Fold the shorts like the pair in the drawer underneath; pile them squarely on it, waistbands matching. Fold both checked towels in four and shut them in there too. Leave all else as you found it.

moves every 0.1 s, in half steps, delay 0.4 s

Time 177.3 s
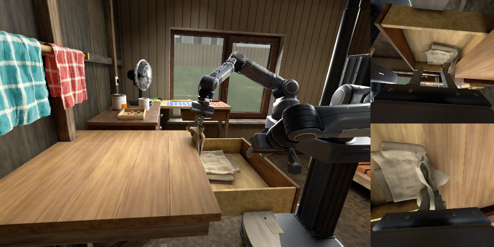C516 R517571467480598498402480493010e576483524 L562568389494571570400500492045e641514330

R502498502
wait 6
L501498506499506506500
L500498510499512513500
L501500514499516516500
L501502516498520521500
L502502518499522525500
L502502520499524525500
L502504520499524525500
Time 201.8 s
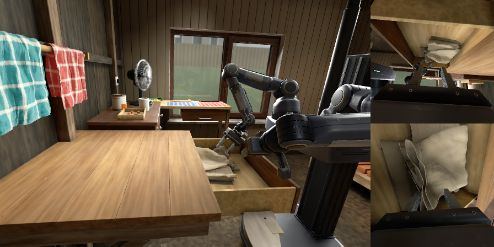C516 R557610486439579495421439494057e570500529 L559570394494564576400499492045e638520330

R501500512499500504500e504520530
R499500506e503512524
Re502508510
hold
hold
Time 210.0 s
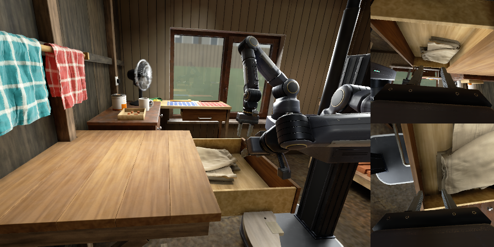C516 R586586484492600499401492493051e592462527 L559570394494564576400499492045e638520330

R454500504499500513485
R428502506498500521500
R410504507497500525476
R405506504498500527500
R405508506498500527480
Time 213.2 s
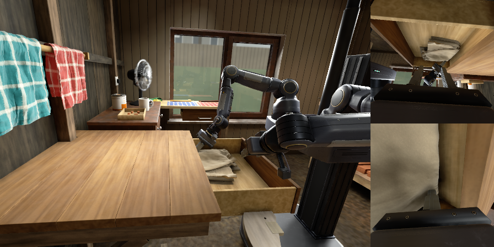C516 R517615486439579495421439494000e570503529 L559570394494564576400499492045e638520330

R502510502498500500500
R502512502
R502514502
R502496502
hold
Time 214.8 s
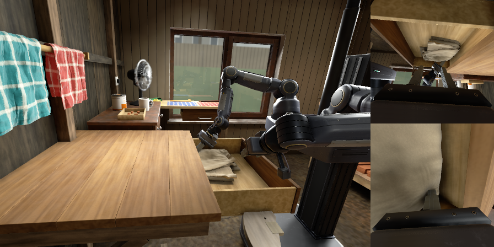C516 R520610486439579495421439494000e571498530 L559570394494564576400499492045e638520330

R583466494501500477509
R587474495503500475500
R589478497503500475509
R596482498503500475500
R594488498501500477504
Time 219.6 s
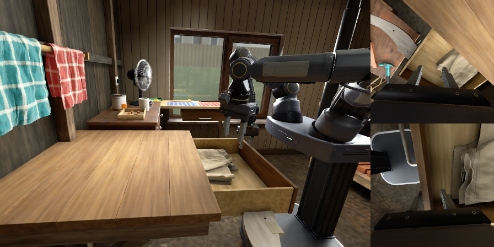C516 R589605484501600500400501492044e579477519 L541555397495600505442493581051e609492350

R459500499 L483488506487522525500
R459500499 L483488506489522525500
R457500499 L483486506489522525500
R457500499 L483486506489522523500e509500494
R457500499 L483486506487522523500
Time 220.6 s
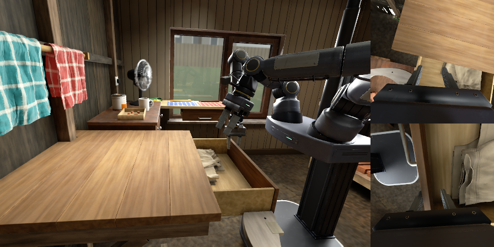C516 R570605483501600500400501492044e577480525 L531549399452587495483496598051e615487348

hold
R495500503
L500498500
R497496503
R503478503 L497496503501500504500
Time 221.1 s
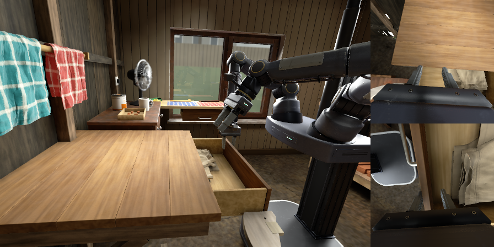C516 R566605482501600500400501492043e577482526 L529548400443582496493500600051e617487347

R507456505501500504500 L493494504498500511500
R506440501500500510500 L492492502493506516500
R500432500499500516503 L493492504486512521500
R494434499500500518500 L493492504482516522500e503506495
R489444498500500518500 L493492506480516523500e501510494
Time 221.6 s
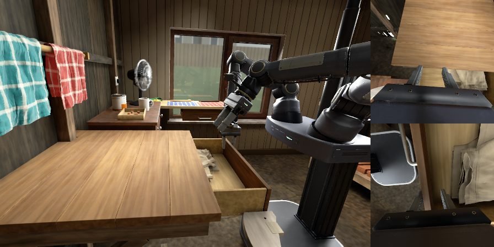C516 R566601483500600500400500492042e579478527 L528547400440580495492500600051e617487347

R483450496499500525500 L491492504478516521500
R479456496498502529500 L493492504476514520500
R472460496497500531500e528468486 L493492506476512520500
R468462493497500533503e522476489 L493490506474510520500
R461464492497500533500 L493492504473510518500
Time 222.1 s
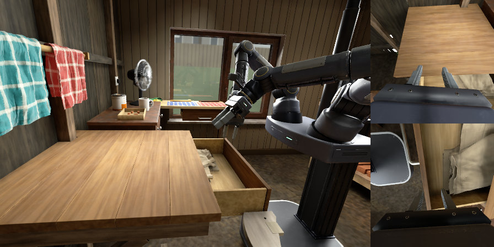C516 R563585482482598500402482492045e589464525 L525545401425566493504515599051e617487346

R457464491497500535500 L493492504473510518500
R455464489497500535500 L493492506474512520500
R452466488497500533500 L493492506474510520500e485518499
R450466486497500533500 L493492506473510518500e484520501
R448466487497500535504 L493492508473510518500
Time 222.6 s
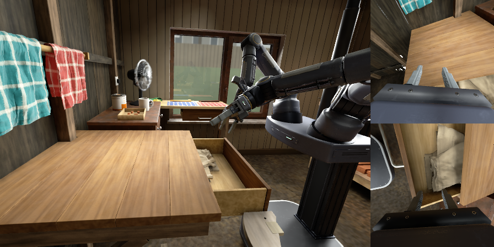C516 R554575480454589497412453493048e595458522 L523544401414550487509539591051e614488348

R450468486497500535500 L493490508474512520500
R450468486497500533505 L493492508474512520500
R452468486497500533500 L493492506473510518500
R454468487497500535500 L493492508473510518500
R459466489496500536500 L494490510474510520500e489520498
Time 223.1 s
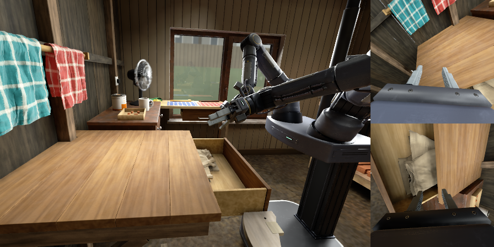C516 R542567477431572496428431494048e592460522 L521542403406533487509560580051e611492348

R463466488497500533500 L496492509476510520500e489524498
R467468489497500533500 L495492507475506518500e485520505
R469468488497500535503 L495492505475500518503
R471468490497500535500 L495492505476496520500
R473468488497500533500 L495492505476494520500
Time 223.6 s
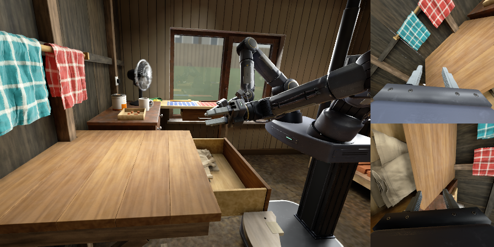C516 R529559473412548494452412497053e586466519 L519540405401513491504578562051e608496349

R473468488497500533500 L495490507476494520500
R475470489497500533500e487520452 L495492507478496519505
R475470489497500535500e501508418 L495492507476496520500
R477468487497500535500e506508407 L495492505478496519500
R477468487497500535500e504516415 L495492507478494519500
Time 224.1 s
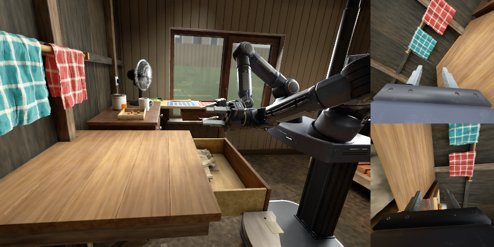C516 R521551470402519493481402499056e580473513 L517539406401494489490590543053e602500353

R479470490497500533503e500524433 L496492509475494518500
R481470490497500533500e497532441 L496492509475496518500
R481470488497500535500e493538450 L496490509476496520504
R483472487497500535500e495542450 L496492509476494520500
R485476489497500533500e498540451 L496494511477496517500
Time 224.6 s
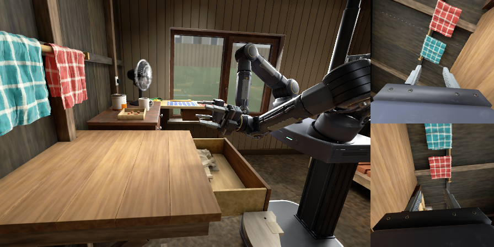C516 R514543466401487492513401501056e581477493 L515537407404474488472593522056e596505358

R490480492497502525500e500534461 L497494507483496514500
R494484493498500519500e502524471 L499494506488498511500
L501496504493500506500
hold
hold
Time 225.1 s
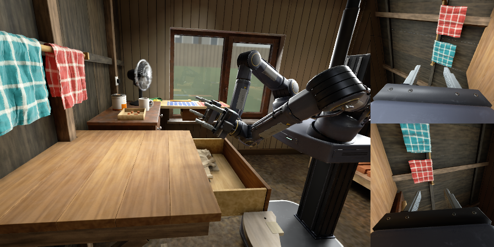C516 R509536463410458493542409504059e580487480 L513535409410457492456590500060e591508363

hold
hold
B505499500
B513496500
B522493500
B531490500
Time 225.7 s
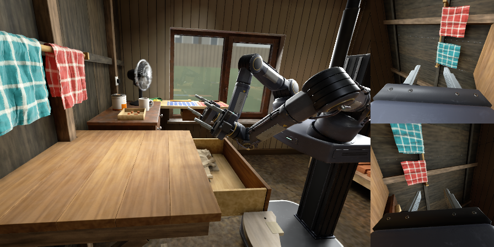C516 R508535462412453493547412504059e580488478 L513535410412453493453588496060e591508363

B540488499
B548486499
B554484499
B559483500
B563481500
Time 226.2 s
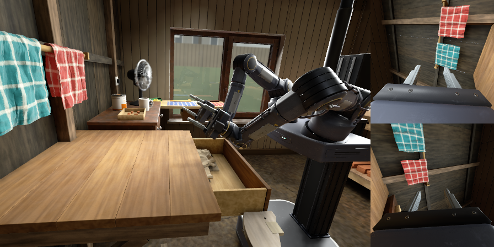C516 R498535464412453493547412504059e567488481 L503535412412453493453588497060e578509366

B565481499
B567480499
B568480499
B566480500
B567480500
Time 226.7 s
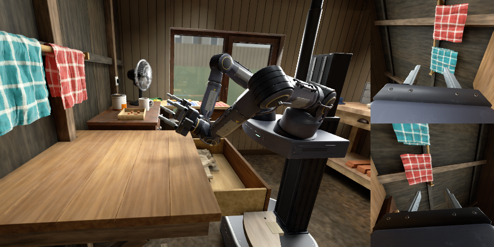C516 R466535471412453493547412504059e535488488 L471535419412453493453588497060e545508373

B561482499
B556483499
B550485499
B543487500
B535490500
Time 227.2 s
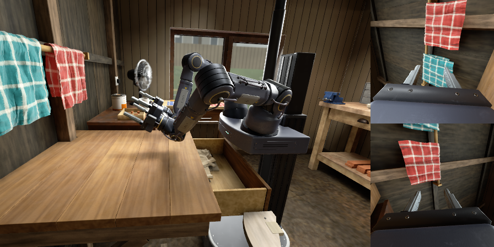C516 R430535479412453493547412504059e499488496 L435535427412453494453588497060e509508381

B527492500
B518495500
B509497500
hold
hold
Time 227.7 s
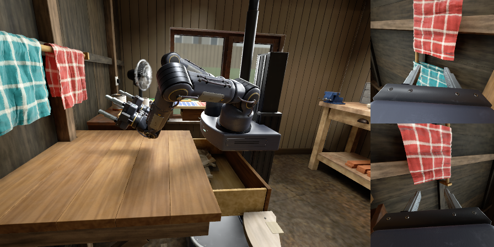C516 R405535485412453494547412504059e477488501 L410535433412453494453588497060e487508386

hold
hold
hold
hold
R490502500500500502500e501512487 L490504500500500502500
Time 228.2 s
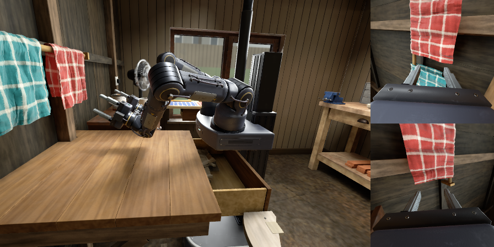C516 R403535485412453494547412504059e475488501 L408535433412453494453588497060e485508386

R475504497499500504500e504522472 L477510499499500504500
R459506492499500506500e504536462 L463516500499500506500
R449508493500500508500e505546458 L453518500500500508500
R445508493500500508500e505554458 L449518499500500508500
R445506493500500508500e504556464 L448514497498500509500
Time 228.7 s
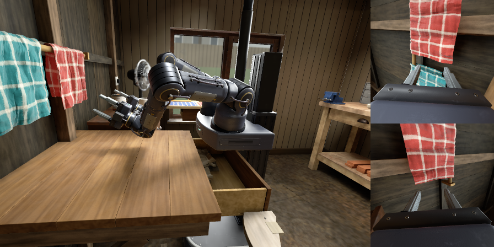C516 R401536485413452493548412504059e475490499 L406536433412452494452588497060e484510387

R445502493500500508500e504556471 L446510497500500508500
R444502496499500506500e501560477 L447506499500500508500
R444500496499500504500e495558489 L446502497499498506500
R444500496e489550505 L446498497
R444498498500502502500 L446496497
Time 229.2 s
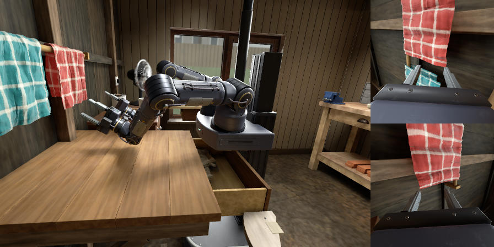C516 R387538483417445493554416504059e476504489 L392540432416446494446584496060e479519394

R445496500 L444496498
R455496502500500500500 L454496498
R471496500 L471496498
R486496501 L487496499
hold
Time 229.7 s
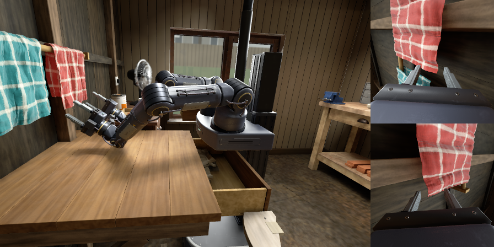C516 R370538481419442494558419504059e474517490 L375541431419442494443582496060e475525402

hold
hold
hold
hold
hold
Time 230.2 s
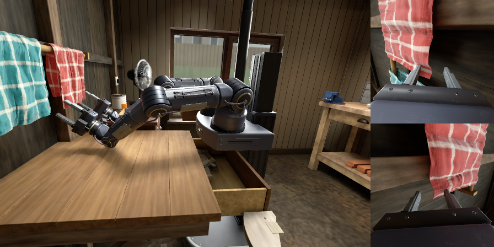C516 R365537481419442494558418504059e472519492 L371541430418443493443582496060e474526404

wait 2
R505494503500500500492 L505494503500500500492
R507490503500500500483 L507492503500500500483
R509486502e506496489 L509490502
R509486502500500500475e504494491 L509490502500500500479
R508490500 L507490503
R507488503500500500479 L506490501500500500491
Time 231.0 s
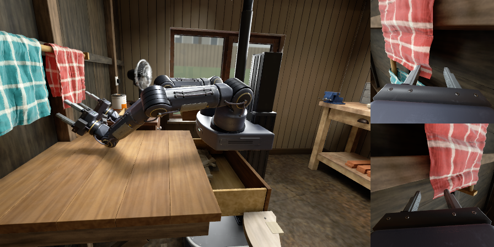C516 R366537481418443494557418504059e472518492 L372540431418443493443582496060e474526404

R509488502 L508488500
R509488502500500500490 L509488502500500500490
R509488502 L509490502500500500490
R507488503498500500492 L509490502498500502492
R507488503498500500492 L508490500498500502492
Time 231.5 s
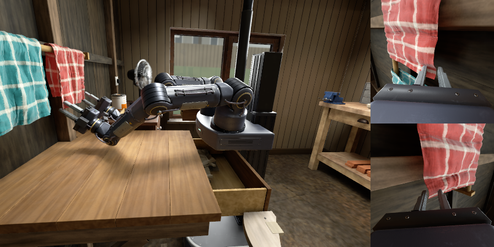C516 R367534481418443493557418504026e474515490 L373538431418443493443582496026e475523402

R509488502500500500494 L507488503500500500495
R509488502500500500494 L507488503
R509488502500500500495 L507490503
L506494501
R502496502
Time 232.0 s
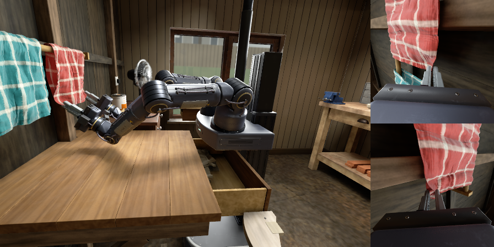C516 R369532482418443494557418505003e475512489 L375536431418442494443582495005e475521401

hold
hold
hold
hold
hold
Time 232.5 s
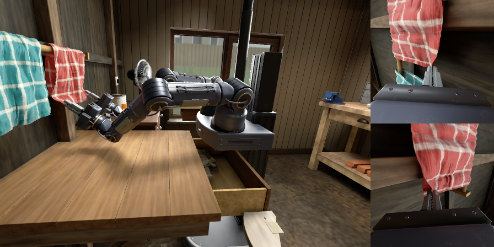C516 R370530481418443493557418505002e475510489 L376534431418443493443582496002e476520401

hold
R513494501500500498500 L511494502500500498500
R523492503501500494500 L521488504501500494500
R536486504502500489500 L531480503500500490500
R542486505501502487500 L538478506499500488500e519462467
R546484504499502488500 L542478505501500485500
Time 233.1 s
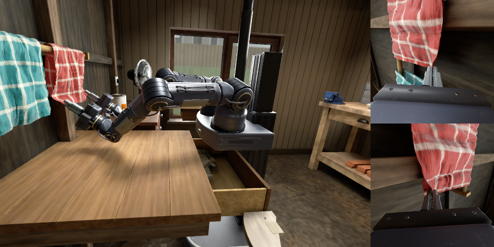C516 R370530482418443494557418505002e476509488 L376534431418443494443582496002e476519400

R546486506499500488500 L542478505501502485500
R546486506501500485500 L542478505501502487500
R546486506501500485500 L542478505501500487500
R546486504501500487500 L542478505501500485500
R542488505501500487500 L540478506501500485500
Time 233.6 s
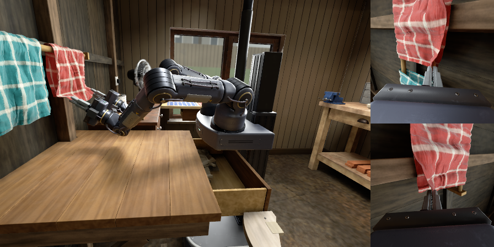C516 R380527482413452494548413504002e483495484 L385530432412452493452588496002e481508392

R536488504502502489500 L534482505500500490500
R526492505500502492500 L524486505501500494500
R513496503 L511492502
L504496501500500498500
hold
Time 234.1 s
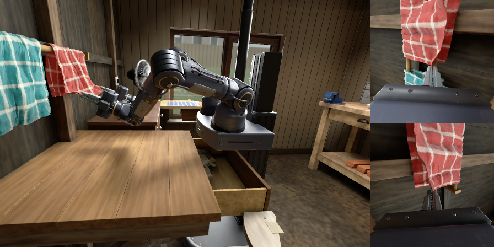C516 R391524483407463493537407502002e491481483 L395525433407464493464593497002e487497388

hold
hold
hold
hold
R503498503
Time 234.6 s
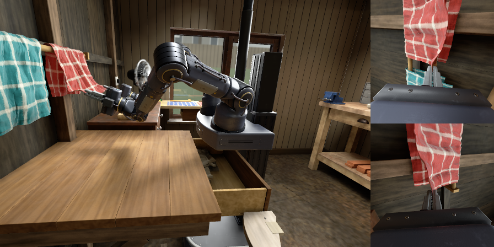C516 R393524483407465494535406502002e493479483 L397524433406466493466594497002e488495387

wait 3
R511496504501500494500 L511496504501500494500
R521494504501500487500 L521494504501500487500
R536490504500498482500 L534490505502498481500e524468489
R542492505501500475500 L542492505501498477500
R546492504501500475500 L546492506501500475500
R546492504501500475500 L546490506501500475500
R546492504501500475500 L544490507503500475500
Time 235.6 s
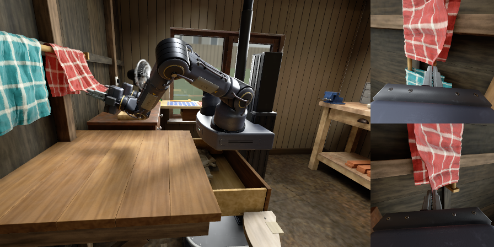C516 R398523484404475493525403502002e497473484 L402523433403475492475597498002e491490386

R544492505501500475500e550446530 L544490507503500477500
R544492505503500475500e552450532 L546492504501500475500
R544492505503500475500e551452538 L546492504501500475500
R536494506500500480500e540464532 L536494504502500481500
R526496505499500486500 L524496505501500487500
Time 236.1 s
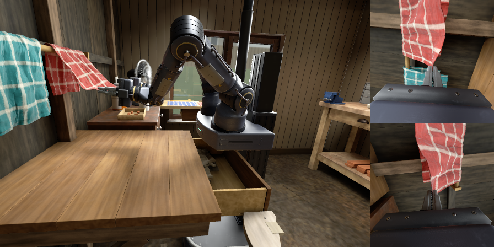C516 R409521484400495493505400501002e509458492 L413521434400495492495600500002e501476385

R513498501500500492500 L513496503
L505496503500500498500
R502498502
hold
L502498502
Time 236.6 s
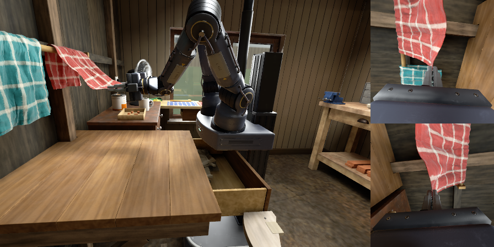C516 R417520485401511493489401500002e519449499 L421520435401510493510599501002e510466386

hold
hold
hold
B494500500
B482500500
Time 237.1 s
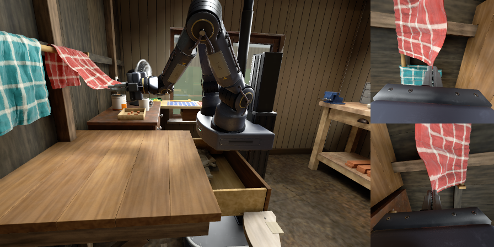C516 R417520485401511493489401500002e519449499 L420520435401510492510599501002e510466386

B467500499
B454500499
B445500499
B440500500
B440500499
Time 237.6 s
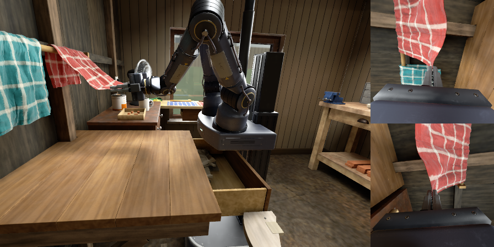C516 R423520486401511493489401500002e526449499 L427520435401510492510599501002e518466387

B444500499
B451500499
B461500500
B476500500
B490500500
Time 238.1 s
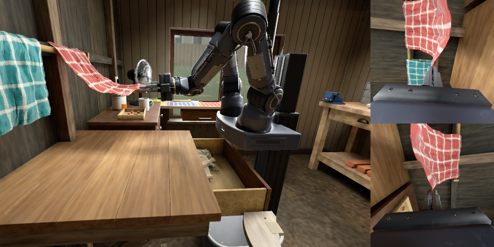C516 R454520489401511493489401500002e556449502 L458520438401510493510599501002e547466389

hold
hold
hold
hold
hold
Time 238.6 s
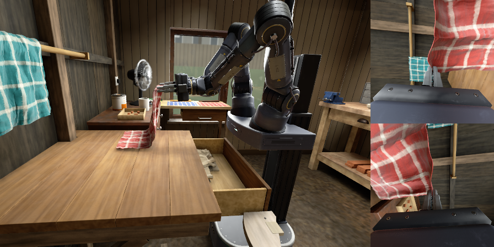C516 R465520489401511493489401500002e567449502 L469520439401510493510599501002e558466390

hold
hold
hold
hold
hold
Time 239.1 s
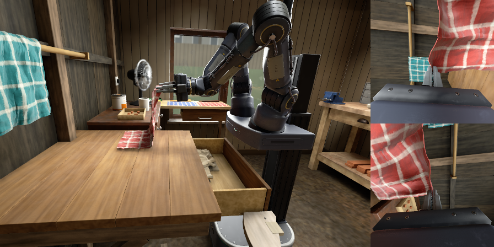C516 R465520489401511493489401500002e567449502 L469520439401510493510599501002e558466390

hold
hold
hold
hold
hold
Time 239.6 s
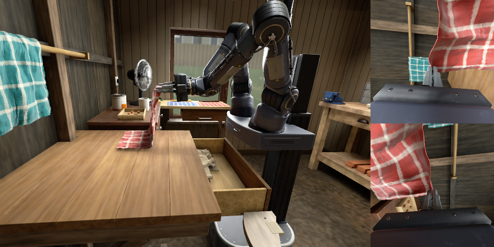C516 R465520489401511493489401500002e567449502 L469520439401510493510599501002e558466390

R501490506500498498500 L506490507500498498500
R500482508501494496500 L511480512501494496500
R499472515501492494500 L516470517501490494500
R498466517503490493500 L517464521502490491500
R496462517503488493500 L519462522502488491500
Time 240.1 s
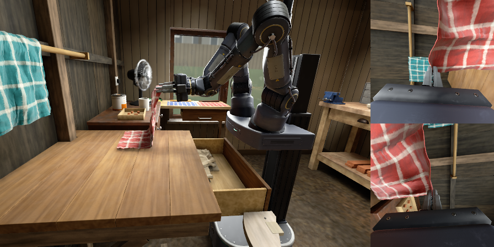C516 R465519489401512492488401500002e568448504 L469519439401511492511599501002e558465391

R496464517502486491500 L519462522502488491500
R495464515500488492500 L519462520502488491500e511480520
R495462515500488492500e510482576 L519460522502488491500e511482520
R497464515502488491500e506488585 L519462520503488493500
R498464517502488491500e505492589 L519462522503488493500
